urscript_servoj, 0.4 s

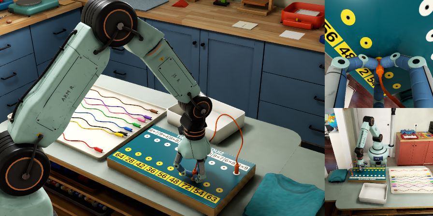R joints 25 29 110 7 33 32, 402 -203 849, 1 0 -100, 45 -89 0, 7, tips 0 -10 133, 11 5 134, -11 6 133. Torso joints 249. Base. Camera -496 -724 1669, 71 50 -49, 57 -82 -2
servoj([0.4448, 0.5043, 1.9117, 0.1294, 0.5787, 0.5561])
rq_move(242)
set_thumb([0.000, -0.010, 0.133])
set_index([0.011, 0.005, 0.134])
set_middle([-0.011, 0.006, 0.133])
set_torso([0.249])
set_base([0.000, 0.000, 0.0000])

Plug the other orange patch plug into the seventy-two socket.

servoj([0.4449, 0.5077, 1.9107, 0.1309, 0.5795, 0.5544])
rq_move(227)
set_thumb([0.000, 0.010, 0.115])
set_index([-0.017, -0.010, 0.105])
set_middle([0.016, -0.009, 0.106])
set_base([0.000, 0.000, -0.0001])
